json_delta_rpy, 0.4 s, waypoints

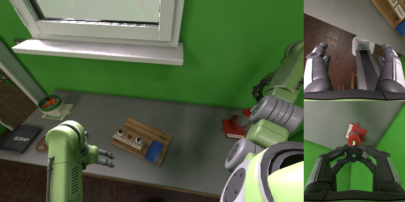R 443 -668 320, 0 0 -100, 100 6 0, 21, tips 19 -19 146, 18 18 145, -18 18 146, -18 -20 146. L 343 181 203, 0 0 -100, 0 -100 0, 126, tips 18 74 147, 18 -74 147, -18 -74 147, -18 74 147. Base. Camera 108 -21 803, 67 -15 -73, -22 -98 0

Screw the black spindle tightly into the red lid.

{"right": {"position": {"x": 2.3, "y": 1.3, "z": -0.4}, "rotation": {"roll": 0.0, "pitch": -0.5, "yaw": -48.4}, "grip": 0.05, "thumb": {"thumb_x": -1.0, "thumb_y": 15.4, "thumb_z": -6.7}, "index": {"index_x": 2.0, "index_y": -20.0, "index_z": -8.0}, "middle": {"middle_x": 2.0, "middle_y": -21.0, "middle_z": -9.0}, "ring": {"ring_x": 1.0, "ring_y": 23.4, "ring_z": -9.8}}, "left": {"position": {"x": 0.7, "y": 0.4, "z": -0.3}, "rotation": {"roll": 0.0, "pitch": 0.1, "yaw": 0.0}}, "base": {"forward": 0.1, "left": -0.1, "turn_left": 0.0}}
